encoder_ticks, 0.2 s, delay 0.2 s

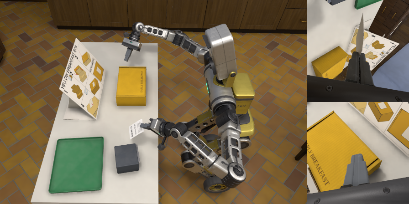R joints 77 57 -51 74 -71 81 -44, 562 -296 158, 37 64 -67, 87 -50 0, 0. L joints 122 84 -104 127 -92 43 129, 463 236 197, 74 -47 -48, 57 7 82, 0. Torso joints 235. Base. Camera 460 991 1287, -4 -64 -77, -100 3 2
2927,2697,1466,2894,1239,2965,1549,0,3435,3004,869,3496,1005,2532,3513,0,235,0,0,2048

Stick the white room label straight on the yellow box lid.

2929,2697,1466,2894,1239,2966,1549,0,3465,2781,844,3515,814,2530,3845,0,235,0,0,2048
